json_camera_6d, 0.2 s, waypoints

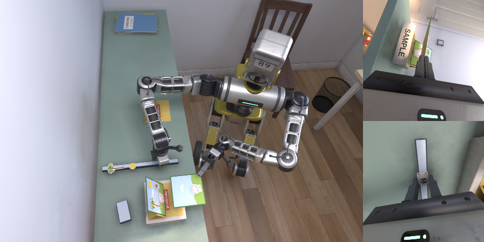R -99 197 1194, -6 54 84, 31 81 -50, 26. L 84 239 1102, -61 64 -47, 5 -56 -83, 0. Base. Camera 1142, 6 -55 -83
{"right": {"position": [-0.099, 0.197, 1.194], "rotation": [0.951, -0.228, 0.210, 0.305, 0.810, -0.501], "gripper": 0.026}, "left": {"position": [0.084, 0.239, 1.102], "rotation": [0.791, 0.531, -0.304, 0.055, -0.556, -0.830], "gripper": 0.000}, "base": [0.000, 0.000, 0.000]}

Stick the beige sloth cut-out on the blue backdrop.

{"right": {"position": [-0.098, 0.196, 1.188], "rotation": [0.948, -0.233, 0.216, 0.313, 0.802, -0.508], "gripper": 0.020}, "left": {"position": [0.084, 0.239, 1.102], "rotation": [0.791, 0.531, -0.303, 0.055, -0.556, -0.830], "gripper": 0.000}, "base": [0.000, 0.000, 0.000]}
